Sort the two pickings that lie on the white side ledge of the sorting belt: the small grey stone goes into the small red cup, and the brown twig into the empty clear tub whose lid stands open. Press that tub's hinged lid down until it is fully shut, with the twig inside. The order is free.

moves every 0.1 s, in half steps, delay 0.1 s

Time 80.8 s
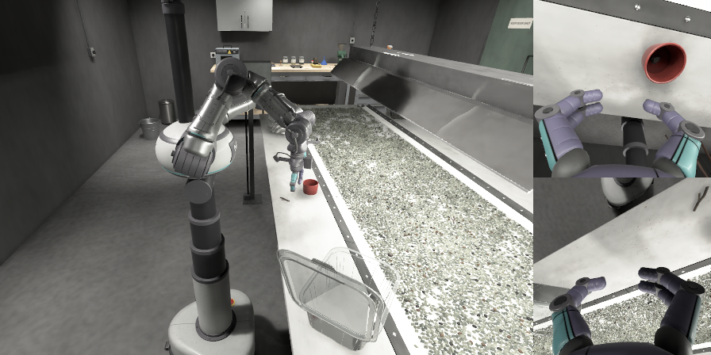C528 R521610439500600500532500595028t500480584i508520585m492520585e477534449 L532623514500600500515500401041t500527584i508475585m492475585e495568549

R496548582500522500500t500498500i500498500m500498500e515516515 L451470575i500494503
R496546582500522500500t500500501i500498501m500498501e517520519 L462476560
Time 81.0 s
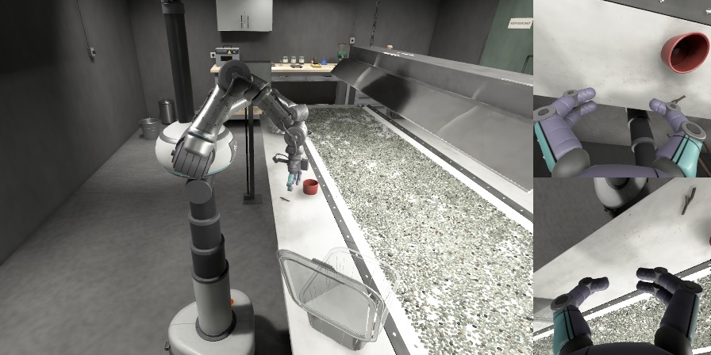C528 R520616448500600500539501592022t500484582i508517584m492517584e478536451 L527619523500600500515500401053t500533587i508469588m492469588e488566558

R495546580500522500500t500502500i500496500m500496500e518524523 L474484541
R495546580502520499500t500512494i500489495m500489495e525526518 L487492521
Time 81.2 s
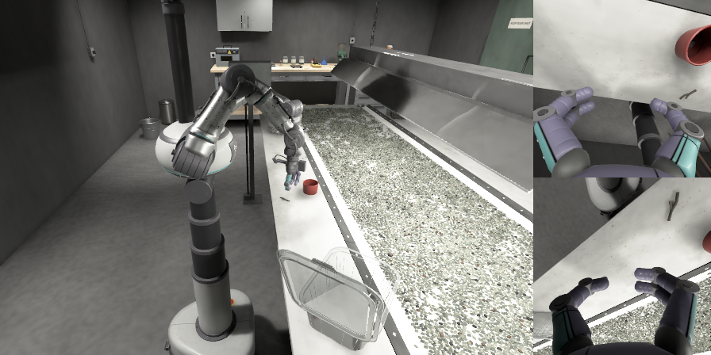C528 R519621457500600499546501589023t500482584i508516585m492516585e480538453 L523617528500600500515500401055t500534587i508467588m492468588e482566563

R495548580502520499500t500499500i500499500m500499500e531530511
R496546578500520500500t500497502i500504501m500504501e534534507 L500498500
